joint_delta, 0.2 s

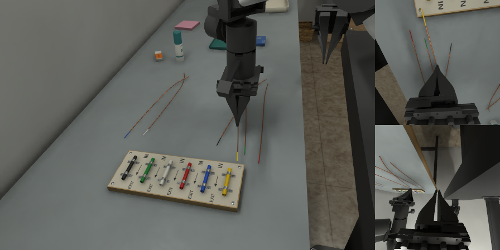R joints 6 -23 151 41 43 -74, 223 -184 880, 4 74 -67, -100 8 3, 4. L joints 43 47 71 64 91 -43, 388 38 832, -1 3 -100, 100 7 -1, 0. Camera 290 520 1214, 32 -72 -61, -94 -33 -10

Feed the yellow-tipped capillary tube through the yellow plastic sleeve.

L478500500500467474500
